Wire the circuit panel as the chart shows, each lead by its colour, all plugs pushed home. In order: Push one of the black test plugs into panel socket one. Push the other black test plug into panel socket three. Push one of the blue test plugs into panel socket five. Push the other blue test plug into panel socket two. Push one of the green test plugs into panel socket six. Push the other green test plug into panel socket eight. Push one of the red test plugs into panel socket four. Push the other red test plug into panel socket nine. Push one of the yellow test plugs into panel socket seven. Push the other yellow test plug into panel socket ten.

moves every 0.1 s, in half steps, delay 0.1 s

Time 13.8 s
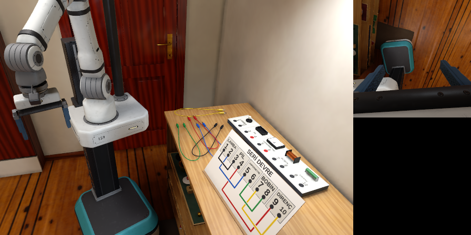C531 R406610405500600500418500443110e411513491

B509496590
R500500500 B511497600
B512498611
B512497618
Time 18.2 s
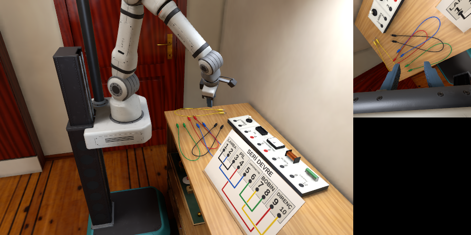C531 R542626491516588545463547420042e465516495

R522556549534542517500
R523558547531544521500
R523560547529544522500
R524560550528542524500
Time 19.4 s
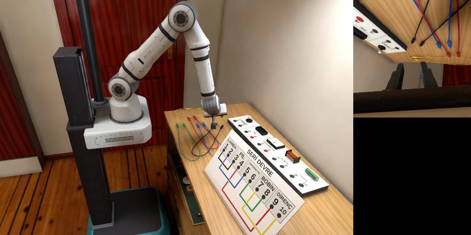C531 R559667527532568566405525520032e507538492

R537564579513542525500
R541560582510538522500
R538558577506534519500
R526550555505520512500
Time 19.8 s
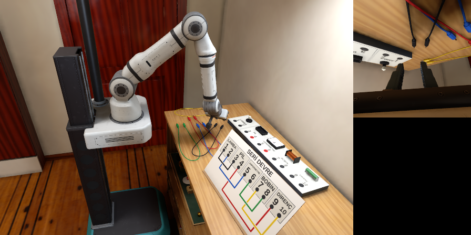C531 R567681544538570561413504549032e519548505

R514538530503506505500
R505520510
hold
R500500500
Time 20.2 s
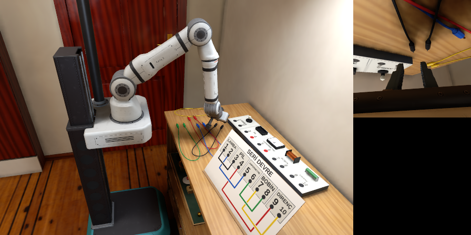C531 R569687550538571560416500554032e524556512

hold
hold
hold
R501516504500498500500
R503532509500496500500
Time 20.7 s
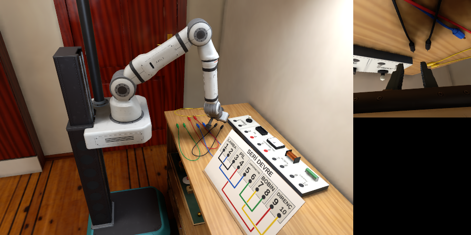C531 R569688550538571560416500554032e524556512

R508540515500494500500
R509542518500492500500
R507536517500494500500
R506528514500496500500
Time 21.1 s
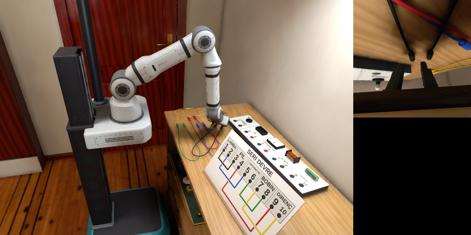C531 R571697553535571561413500550032e529563514

R505520512
R506516508
R504508506
hold
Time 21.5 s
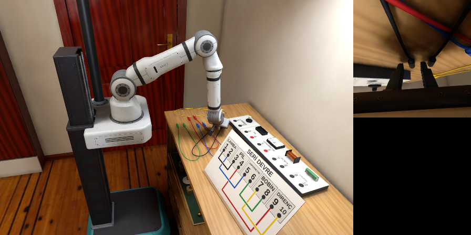C531 R572701556534571562413500549032e531568516

hold
hold
R500502500
R500504500
R500504500
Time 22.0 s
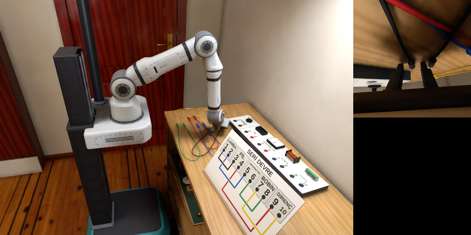C531 R572701556534571562413500549032e532569517

R500504500
R498504499
R498504499
R501504498
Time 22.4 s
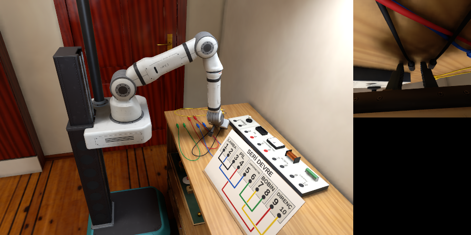C531 R572702556534571562413500549032e532570517

R501506498
R500500500
hold
hold
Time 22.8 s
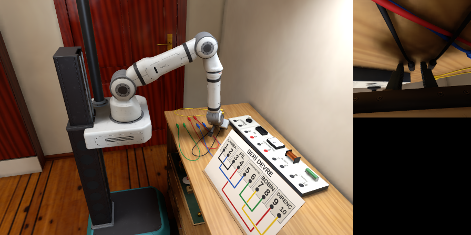C531 R572702556534571562413500549032e532570517

hold
hold
hold
R501500498500500500468
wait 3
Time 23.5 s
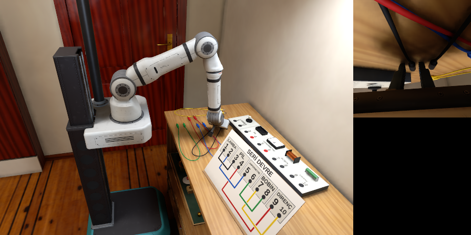C531 R572702556534571562413500549021e532570516

hold
R499500502
hold
hold
R500478500495494496500
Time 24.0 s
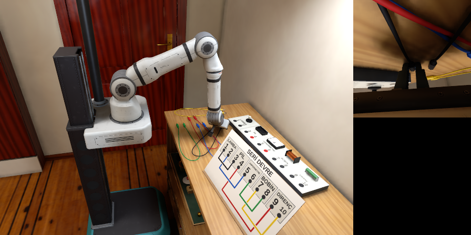C531 R572702556534571562413500549012e532570516

R502456501488486492500
R501444503479476487500
R503446503471466484500
R510448503466460481500
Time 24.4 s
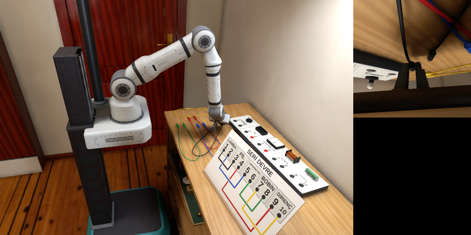C531 R572695556533574559408509539012e528562517

R515450505465460478500
R522458509466462476500
R532466512466464476500
R539474515464464476500
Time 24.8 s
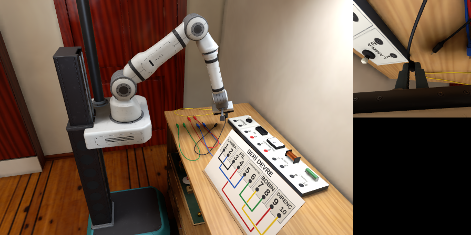C531 R576684557530582548405531506008e520551521

R543480516464464476500
R543482516464464474500
R544480514464466474500
R543478516464468474500
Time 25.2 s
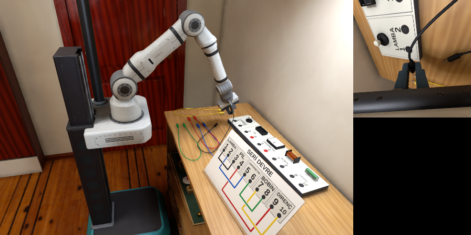C531 R585680561535587534416545470012e517549527

R545476517462468473500
R545478517463468471500
R547478517463470471500
R547480517463470471500
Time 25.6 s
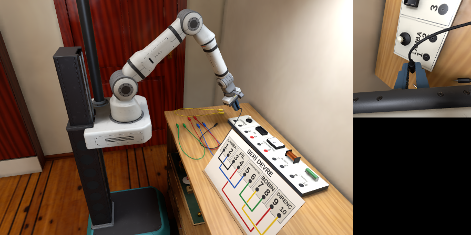C531 R594675564547586520437548439012e515550533

R541482515463470471500
R512490508461470477500
R480498496458470480500
R458506488457468484500
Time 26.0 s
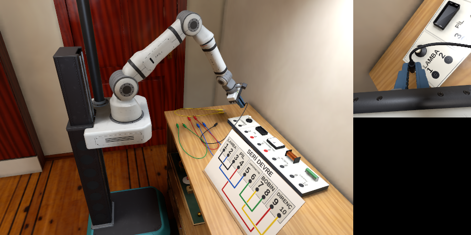C531 R601672567560579509463537415012e514551538

R452516485458466486500
R464536486460466487500
R477554493464468488500
R494554498477480493500
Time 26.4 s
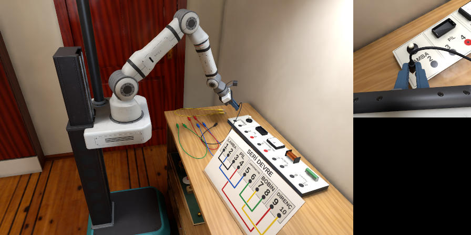C531 R593676564568573501491511401012e513552542

R506542502490494499500
R508524501
R504508501500500500500
hold
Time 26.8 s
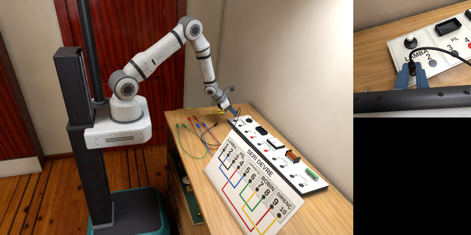C531 R593685565570571499499500400012e517559545

R498498499
hold
hold
R500502500498500487500
